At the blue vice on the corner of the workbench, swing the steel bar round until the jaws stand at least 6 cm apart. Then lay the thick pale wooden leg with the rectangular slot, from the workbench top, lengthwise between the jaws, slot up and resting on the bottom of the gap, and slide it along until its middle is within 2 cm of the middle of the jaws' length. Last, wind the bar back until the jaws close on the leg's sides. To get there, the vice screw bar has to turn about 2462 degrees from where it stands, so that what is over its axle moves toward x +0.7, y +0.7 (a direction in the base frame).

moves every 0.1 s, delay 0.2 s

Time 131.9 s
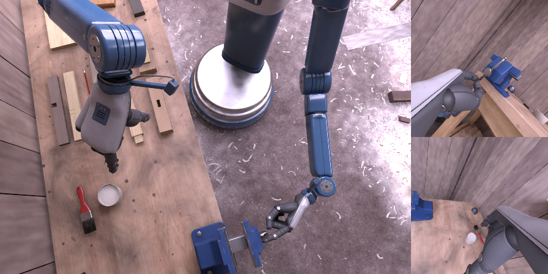C575 R452667290500600500453500412097t521484675i522643678m509562606r486557594l470555585e399646399 L554768246402519505508512599000t546389634i542334668m507443591r486447583l469447577e616750383

Li499505502
Li500506502
L500499501i501507502
R500499502 Li501508503
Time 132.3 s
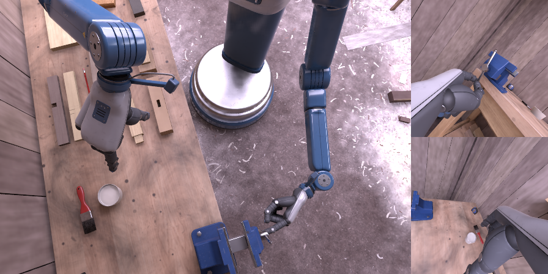C575 R452667290500600500453500412097t521484675i522643678m509562606r486557594l470555585e399646399 L553768249402519506508511599000t546389634i538338670m507443591r486447583l469447577e616750384

L498496508i502508503
L495493518i502507503
L493485527i502507502
L492473532
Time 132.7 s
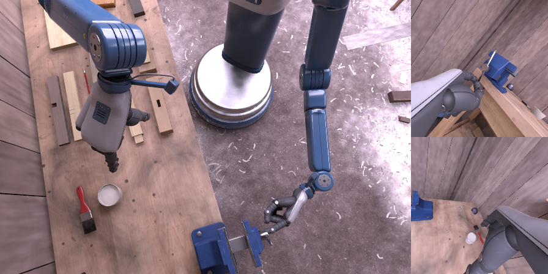C575 R452667290500600500453500412097t521484675i522643678m509562606r486557594l470555585e399646399 L553768250402519506508511599000t546389634i539342672m507443591r486447583l469447577e617751387

L493460527i502507502
L497448515i503506502
L502444497i504505502
L507448477
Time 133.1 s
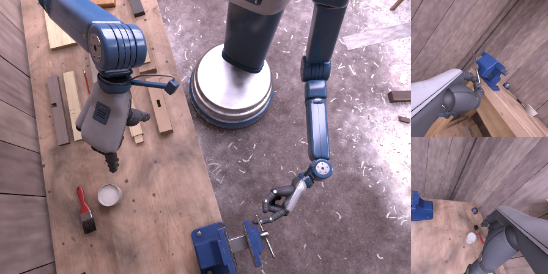C575 R452667290500600500453500412097t521484675i522643678m509562606r486557594l470555585e399646399 L550757261402519506507509599000t546389634i538346673m507443591r486447583l469447577e621752397

L511463461i506499500
L514481451i507498499
L514503450i507491497
L512524455i505487496
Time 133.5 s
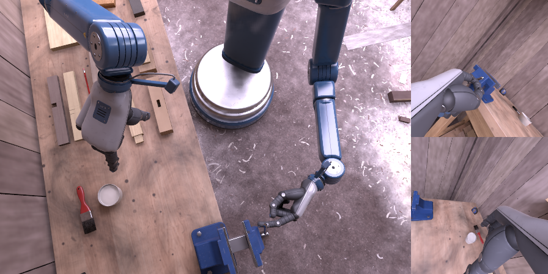C575 R452667290500600500453500412097t521484675i522643678m509562606r486557594l470555585e399646399 L554740250402519506508509599000t546389634i539358677m507443591r486447583l469447577e625748383

L508542469i503485495
L504554487i498485495
Rt500503501i500498500 L497557509i495487496
Rt500507501i500495500 L492550530i492491498
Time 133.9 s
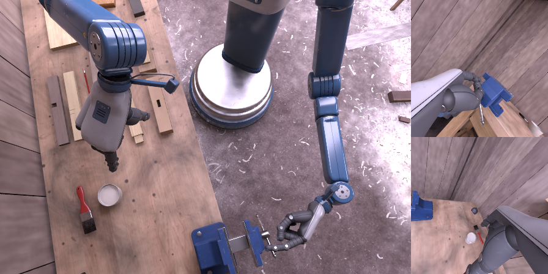C575 R452667290500600500453500412097t521484675i522643678m509562606r486557594l470555585e399646399 L559750234402518507509513599000t546389634i550349673m507443591r486447583l469447577e619744369

R500498503t500510501i500493499 L489534545i492497500
Rt500510500i500495498 L486514555i494502501
Rt500510500 L486492554i493507503
Rt500510500i500495499 L487472547i496509504
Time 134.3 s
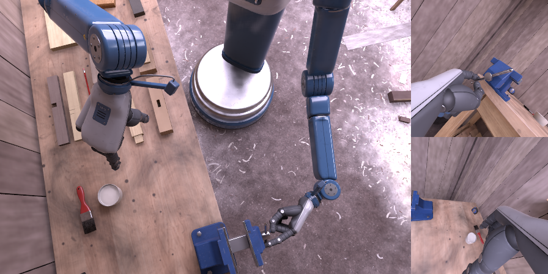C575 R452667290500600500453500412083t522493677i522633680m509562606r486557594l470555585e399646399 L556766245402519505508513599000t546389634i544330666m507443591r486447583l469447577e617750384

R499501505499501500500t499510500i499493500 L492455531
R499505509499502500500t499511500i499490500 L498446513i501510505
R499511515499504499500t500511500i500490500 L504445491i506511505
R499516522498506498500t500511500i500495500 L508449471i513512505
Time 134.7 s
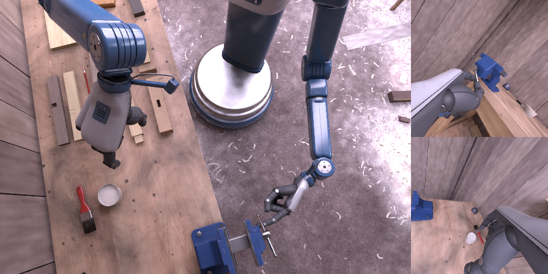C575 R452668291500600500452500412067t521506676i521626678m509562606r486557594l470555585e398647400 L552755261402519505507508599000t546389634i530334668m507443591r486447583l469447577e623752397

R498522530497508498500t500504500i500495500 L511465457i515508503
R496529536497509498500t500503500i500495500 L513487449i514501500
R496534539498510497500t500502500m500500499e486525524 L514513451i509495498
R498537540498511497500t501514499i501486499m500500496r500501497l501501497e487526525 L511534459i505492497
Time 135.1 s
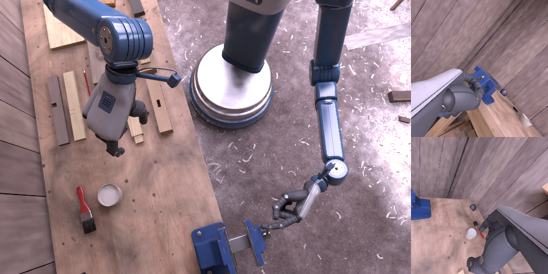C575 R452675301502600495444497417052t521516677i521617678m509562606r486557594l470555585e393655407 L556739249402519506508509599000t546389634i538356676m507443591r486447583l469447577e625747381

R498537542498512497500t500501500i500499500m501500500r500501500l501500500e488524525 L507549476i503489497
R498537542498512497500t500498500i500503500m500500501 L501557496i500489497
R497536542498512497500r500500501 L494556518i496489497
R498536543498511497500 L489546537i494492498
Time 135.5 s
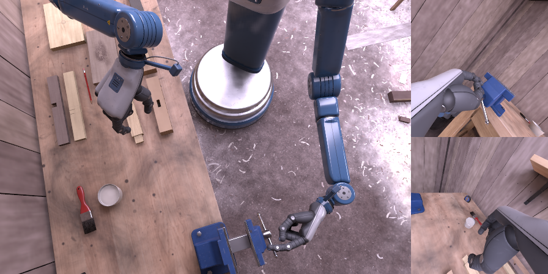C575 R451691317505599489431496428041t522523676i522609678m509562604r486557593l470556584e387666419 L561752235402518506509513599000t546389634i551352674m507443591r486447583l469447577e619744370

R498535544498511497500 L487528550i493497500
R498535544498512497500 L485507556i492500501
R498535544498512497500e496524529 L486485552i492508505
R499536543498511497500e497522529 L489465542i492511506
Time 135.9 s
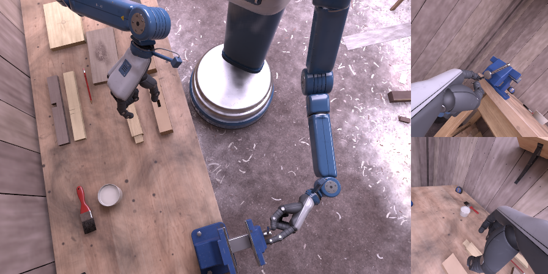C575 R450706334508598483419496441048t521519676i522614678m509562605r486557594l470555585e384678432 L557766248402519505508512599000t546389634i547332666m507443591r486447583l469447577e617751387

R498536543498511498500e498522530 L494452525i496514507
R498537543498512498500e499523531 L499445504i499513506
R498535541498512497500e500520531 L504448483i507511505
R498531536498510497500 L509458464i510508503
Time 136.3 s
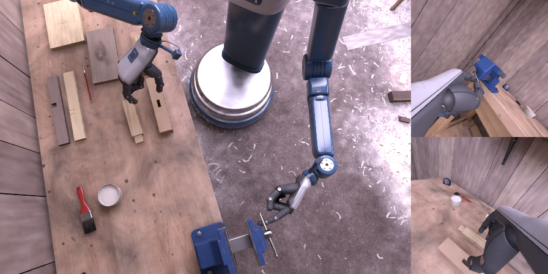C575 R449720351509597477411497455048t521519676i522614678m509562605r486557594l470555585e382687445 L554752261402519505507509599000t546389634i531339671m507443591r486447583l469447577e624752397

R498526530499508498500 L512475456i511505501
R499520523499506499500 L513493455i506499499
R499514516500505500500 L510506463i506495499
R500508509 L506512474i504494498
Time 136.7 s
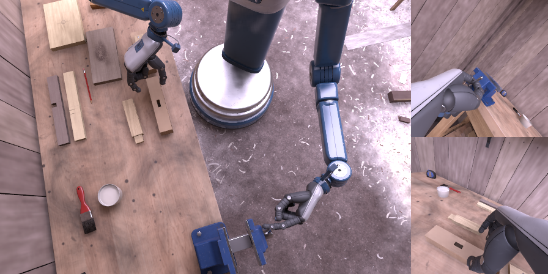C575 R449732365509596472405500468048t521519676i522614678m509562605r486557594l470555585e382693457 L558739248402519506508510599000t546389634i538360677m507443591r486447583l469447577e626747380

R500503505500501500500 L503511486i503491497
L502507495i501490497
R500499502 Li500489496
Li500487496
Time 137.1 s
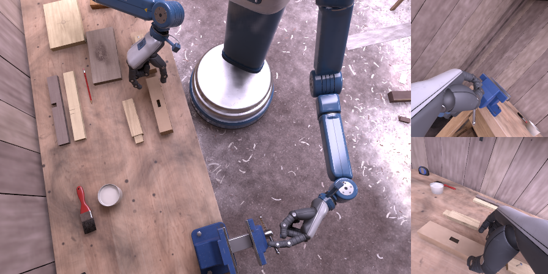C575 R448736368508596472404499471048t521519676i522614678m509562605r486557594l470555585e383695459 L561742238402518506509511599000t546389634i543355676m507443591r486447583l469447577e624744373

Li499487495
Li498489496
L500499500i497493497
R501498502 Li497497498
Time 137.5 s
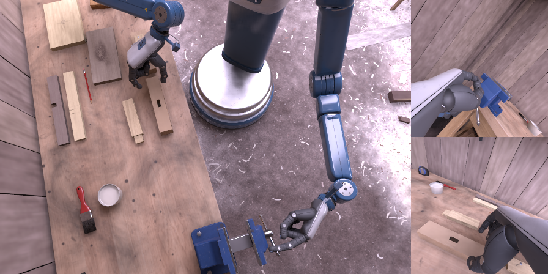C575 R448736368508596472404499471048t521519676i522614678m509562605r486557594l470555585e383695459 L560743238402519506508512599000t546389634i544341671m507443591r486447583l469447577e624744373

Li497499499
hold
hold
hold
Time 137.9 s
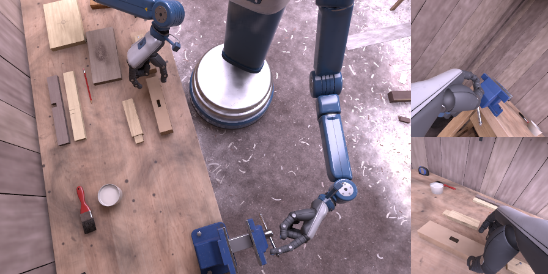C575 R448735369508596472404499471048t521519676i522614678m509562605r486557594l470555585e383695459 L561743238402519506508511599000t546389634i541338669m507443591r486447583l469447577e624744373

R500504503 Li499500500
R500510504500499500500 Li499501501
R499516506
R499520507500499500500e498501511 Li499503501
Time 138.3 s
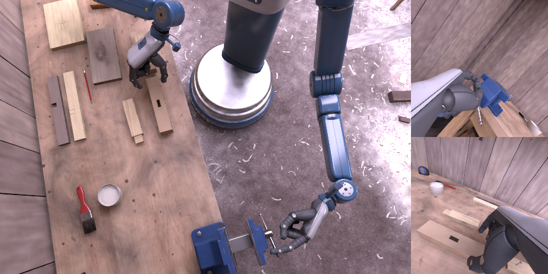C575 R449737369508596472404500471048t521519676i522614678m509562605r486557594l470555585e383696460 L561743238402519506508511599000t546389634i541338669m507443591r486447583l469447577e624744373

R500524506 L500499502i499505502
R500525503t500505500i500498500 Li499506502
R500522501i500495500 Li499505502
R500516501t500506500i500497500 Li499503502
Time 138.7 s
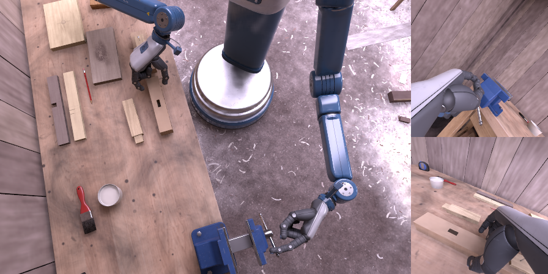C575 R448747371508596472405500470047t521519676i522614678m509562605r486557594l470555585e383698464 L561743238402519506508511599000t546389634i540343671m507443591r486447583l469447577e624745373

R500511502t501514499i501487499m500500497r500500497l500501497
R500506501t500501500i500499500m500500501r499500500l499500500 Li500501501
R500503501t500497500m500500501r500500501l500500501
Rt499494501m500500502 Li501499499
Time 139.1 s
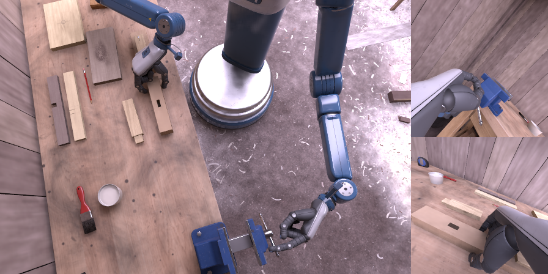C575 R448752371508596472405500470033t522529676i522604677m509562604r486557592l470556583e384699466 L561743238402519506508511599000t546389634i540346673m507443591r486447583l469447577e624744373

Rt499498500i499496500
Ri499496500 Li501498499
Rt499499500i500496500
Ri500496500
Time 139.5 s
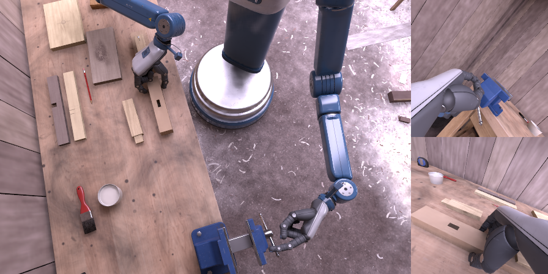C575 R448752371508596472405500470035t522527676i521606678m509561604r486557594l470555585e384699466 L561743238402519506508511599000t546389634i541345673m507443591r486447583l469447577e624744373

hold
Ri500496500
Ri500496500
Ri500496500
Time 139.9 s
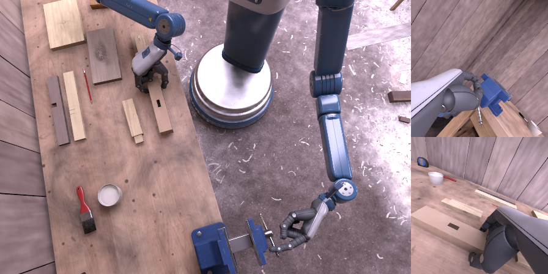C575 R448752371508596472405499470033t522527676i521602678m509561604r486557594l470555585e384699466 L561743238402519506508511599000t546389634i541344672m507443591r486447583l469447577e624744373

Ri500496500
Ri499496500
Ri499496500
Ri500495500
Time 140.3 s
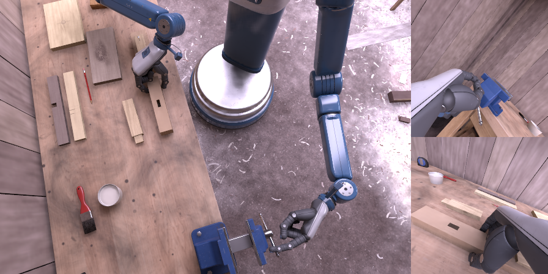C575 R448752371508596472405499470031t522527676i521598678m509561604r486557594l470555585e384699466 L561743238402519506508511599000t546389634i541344672m507443591r486447583l469447577e624744373

Rt500503500i501496499r500500499l500500499
Rt500514499i502487497m500501498r500500497l500500497
Rt501526495i503476493m500500496r500500496l501500496
Rt502533492i505468490m500500495r500500496l501501496
R499501501m500500495r500500496l501501496
R499498501t502534491i505468489m500500496r500500496l501501496
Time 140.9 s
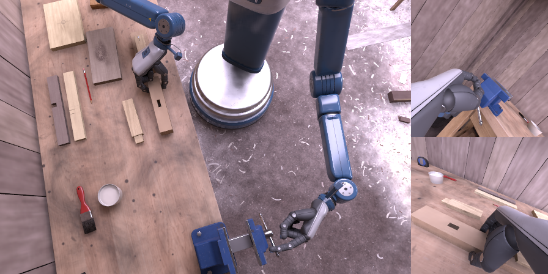C575 R449752371509596472405500470027t522530676i522595678m509562600r486557590l470556581e384699466 L561743238402519506508511599000t546389634i541344672m507443591r486447583l469447577e624744373

R500493501m500500496r500500496l501501497e498496496
R500486501m500500496r500501496l500501497
R501480500m500500496r499501496l500501497
R502476498m500500496r499501496l500501497
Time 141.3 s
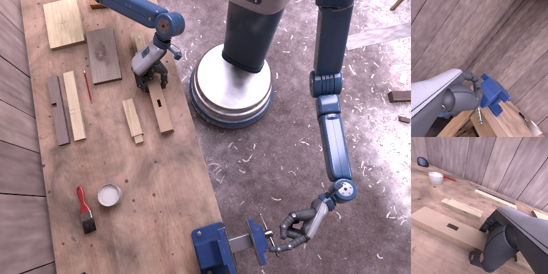C575 R448751371509596472405500470027t522530676i523595678m509562595r486557586l470557577e384699466 L561743238402519506508511599000t546389634i541344672m507443591r486447583l469447577e624745373

R505475493498500499500t503534491m500501496r499501497l500501497
R508476486497500499500e501497481
R510479482496500499500m500501498r500502498l500501499e503498477
R510481480496500499500
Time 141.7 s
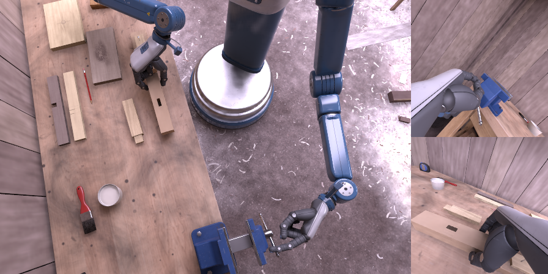C575 R450741368509595471405500470028t522530676i523594678m509563590r486558581l469559573e384697460 L561743238402519506508511599000t546389634i541344672m507443591r486447583l469447577e624744373

R509484483496500499500
R508487487496499499500r499502499
R505490491
R503493494497500499500
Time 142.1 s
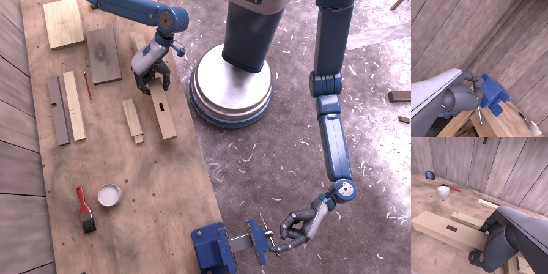C575 R454735360510594467405500470028t522530676i523594678m509564590r486560580l469559572e386698451 L561743238402519506508511599000t546389634i541344672m507443591r486447583l469447577e624744373

R501496498
hold
R500498501
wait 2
R502497496498500499500
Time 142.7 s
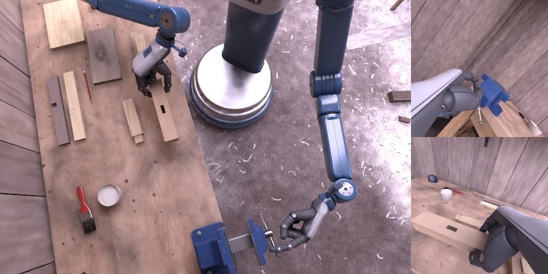C575 R455733358511593466405500470028t522530676i523594678m509564590r485561580l469560572e387698449 L561743238402519506508511599000t546389634i541344672m507443591r486447583l469447577e624744374

R506495490
R510492482
R514491475498500499500t504535491e512501470
R518489467497501499500e516501463
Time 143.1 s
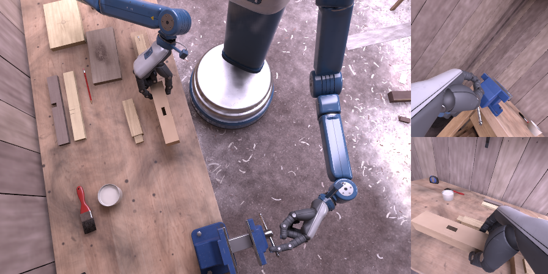C575 R457732353511593465405500470028t522530676i523594678m509564590r485561580l469560572e389699445 L561743238402519506508511599000t546389634i541344672m507443591r486447583l469447577e624744374

R521487461e520501458
R522485458496500499500e524500458
R523485457496500499500e523499460
R523485457496500499500e524498461
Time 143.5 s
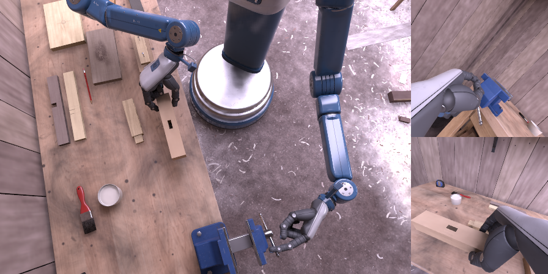C575 R466727337512592463404500470028t522530677i523594678m509564589r485561580l469560572e397699428 L561743238402519506508511599000t546389634i541344672m507443591r486447583l469447577e624744374

R522485456496500499500e525496462
R522485456495500499500e525495465
R522485456495501498500e526493466
R523485457e527492466
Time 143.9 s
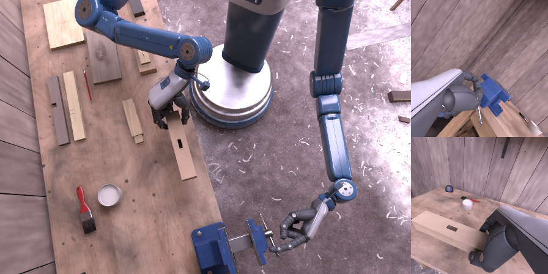C575 R476722317513591460404500471028t522530677i523594678m509564589r485561580l469560572e408698411 L561743238402519506508511599000t546389634i541344672m507443591r486447583l469447577e624745374

R523486457496500499500e528492468
R524487457495500499500e529492470
R525489458e530491471
R526491458496500499500e533491471
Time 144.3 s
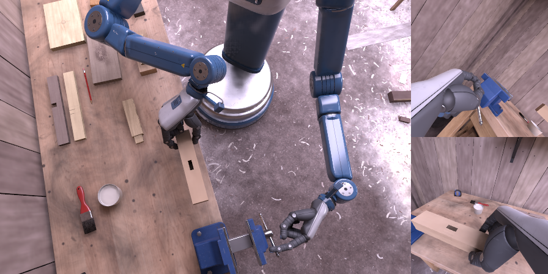C575 R486717298514589457404501471028t522530677i523594678m509564589r485561580l469560572e420694397 L561743238402519506508511599000t546389634i541344672m507443591r486447583l469447577e624745374

R527493458e535491472
R528494458e536490473
R529495459e538489474
R529497459e536481474
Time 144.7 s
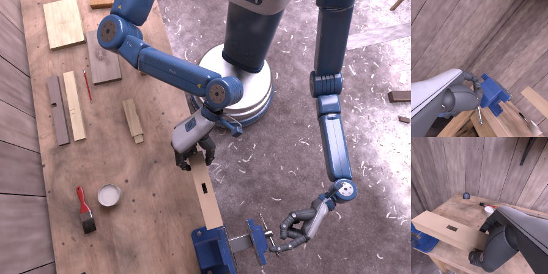C575 R496715282514589456404501471028t522530677i523594678m509564589r485561580l469560572e431690388 L561743238402519506508511599000t546389634i541344672m507443591r486447583l469447577e624745374

R530498459e532465472
R530499460e530453471
R529498461e534451472
R526497464497500499500e538461477
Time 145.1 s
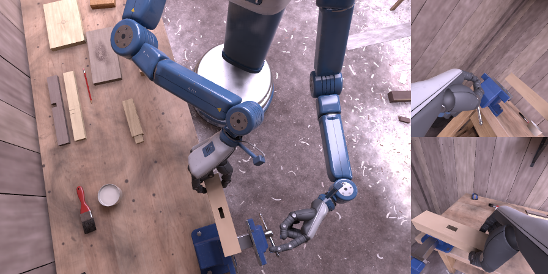C575 R511716262514589456404501471028t522530677i523594678m509564589r485561580l469560572e450676373 L561743238402519506508511599000t546389634i541344672m507443591r486447583l469447577e624744374

R522496468e539477484
R517497476
R512497483
R507497490
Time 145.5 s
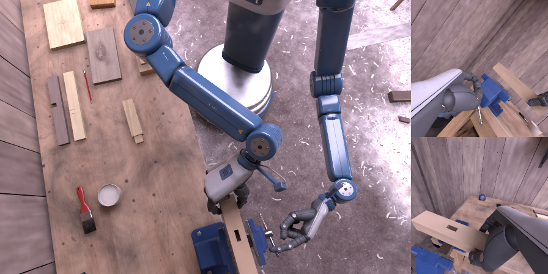C575 R521716247514588455404501472028t523530677i523594678m509564589r485561580l469560572e465664366 L561743238402519506508511599000t546389634i541344672m507443591r486447583l469447577e624745374

R503498496t505535491i504469490
hold
R499498501
hold
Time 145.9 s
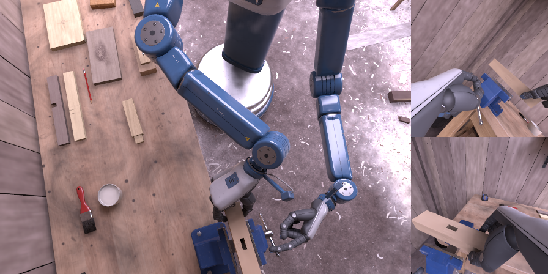C575 R524716244514588455404501472028t524530677i522595678m509564589r485561580l469560572e469664365 L561743238402519506508511599000t546389634i541344672m507443591r486447583l469447577e624745374

hold
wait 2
R499498503t502534491i504468489
R498497503
hold
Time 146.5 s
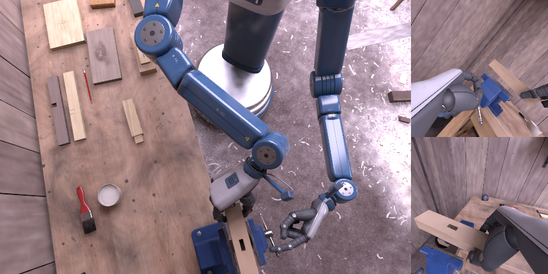C575 R524716244514588454404501471028t524531677i522595678m509564589r485561580l469560572e469664365 L561743238402519506508511599000t546389634i541344672m507443591r486447583l469447577e624745374

R499497502
hold
hold
R499502502498499501500
R499506502497497501500
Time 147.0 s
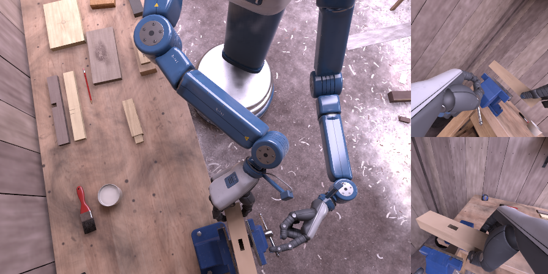C575 R523716244514588454404501471028t524530677i521595678m509564589r485561580l469560572e469664365 L561743238402519506508511599000t546389634i541344672m507443591r486447583l469447577e624745374

R499512502496496501500t501534490
R499516501495496502500
R500521501496497501500e502510501
R500524502499498500500
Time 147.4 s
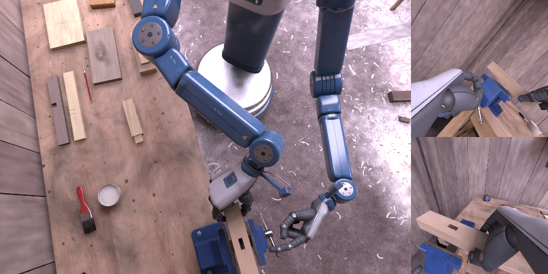C575 R523721244514586452406497467028t524530677i521595678m509564589r485561580l469560572e466667367 L561743238402519506508511599000t546389634i541344672m507443591r486447583l469447577e624745374

R499523501503499501500
R500521502505500502500t500534491
R501517501504501501500
R500514502503500501500
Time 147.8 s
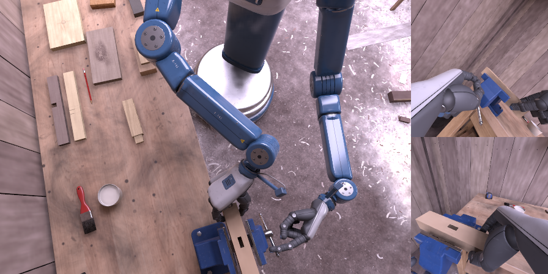C575 R523732244514588455406497465028t524530677i521595678m509564589r485561580l469560572e469671367 L561743238402519506508511599000t546389634i541344672m507443591r486447583l469447577e624745374

R499508502501500500500
R499503502
R499500500
R501499498
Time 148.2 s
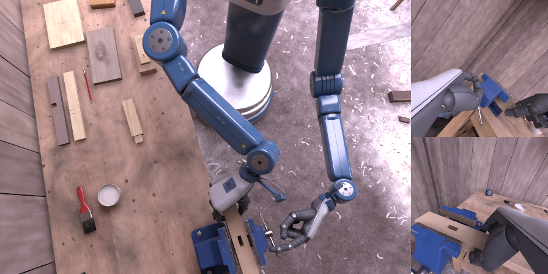C575 R523737244513590458406497465028t523530677i521595678m509564589r485561580l469560572e472673367 L561743238402519506508511599000t546389634i541344672m507443591r486447583l469447577e624745374

R502498496
R502498496
hold
hold
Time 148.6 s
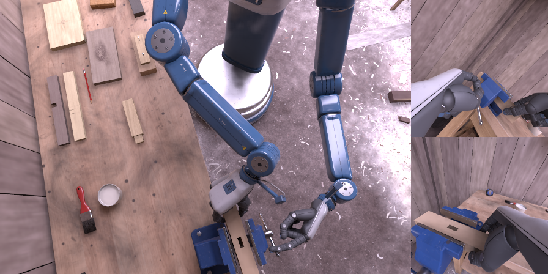C575 R524737242513590458406497465028t522530677i521595678m509564589r485561580l469560572e475672367 L561743238402519506508511599000t546389634i541344672m507443591r486447583l469447577e624745374

hold
R500499502500500500500t500526494i504475493 L498493507
Rt500509498i501491498 L496488515
R500498502t500499500i500501500 L493486525
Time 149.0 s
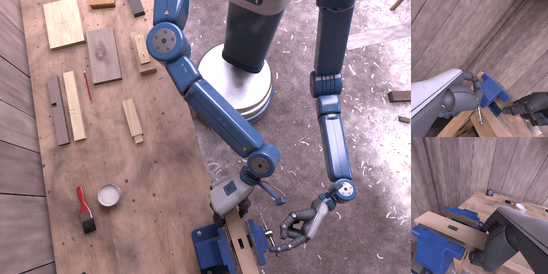C575 R524737241513590458406497465028t522531677i521595678m509564589r485561580l469560572e475672367 L560742238402519506508511599000t546389634i541344672m507443591r486447583l469447577e624745375

L491490533
Rt500499500 L488499540
Rt500499500i500500499 L487512543
Rt500497500i500502500 L488530538
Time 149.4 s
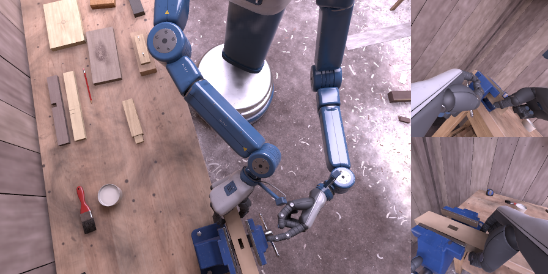C575 R524737241513590458406497465031t523528677i521598678m509564589r485561580l469560572e475672367 L557739251402520505508511599000t546389634i541344672m507443591r486447583l469447577e626749386

Rt499495500i500509500m500498504r500498503l501498503 L492543528
R500497501t499493500i501511500m500499507r501496505l501497504 L496552510
R499495501t499492500i500512500m500496511r501498508l500497508 L500553491i498502501
R499489502t499496500i500507500m500500514r501499505 L507541471
